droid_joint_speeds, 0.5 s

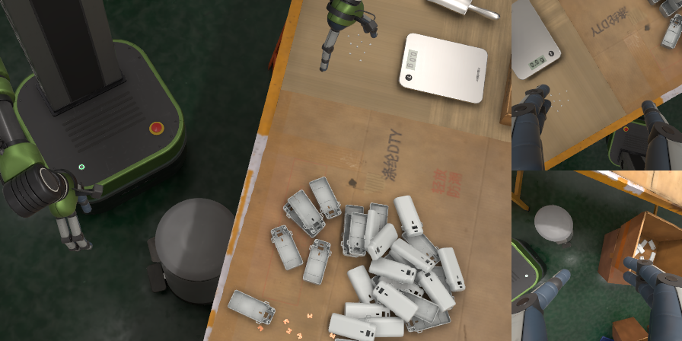R joints 5 16 76 20 -109 22, 581 -211 925, 34 6 -94, 84 -47 28, 76, tips 0 -47 146, 12 46 147, -12 46 147. L joints 44 17 74 40 -101 53, 505 505 934, 27 7 -96, 15 -99 -3, 126, tips 0 75 145, 12 -74 147, -12 -74 147. Torso joints 792. Camera 1109 -204 2325, -30 24 -92, 53 85 5

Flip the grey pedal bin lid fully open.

[-0.06, -0.22, 0.21, -0.15, 0.22, -0.62, 0.64, 0.000, 0.017, -0.002, 0.000, -0.014, -0.002, 0.000, -0.014, -0.002, -0.30, -0.10, 0.05, 0.19, 0.40, -0.07, 0.00, 0.000, 0.000, 0.000, 0.000, 0.000, 0.000, 0.000, 0.000, 0.000, 0.000]
